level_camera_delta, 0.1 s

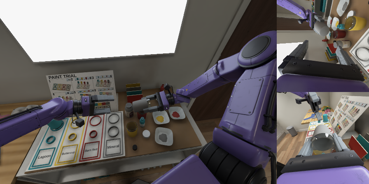R 35 468 370, -97 24 -9, -11 -5 99, 64. L -145 426 338, 88 32 36, -34 94 -2, 94. Base. Camera 684, 0 70 71, 100 0 0

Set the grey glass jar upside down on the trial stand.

R442498485494503525492 L500500500
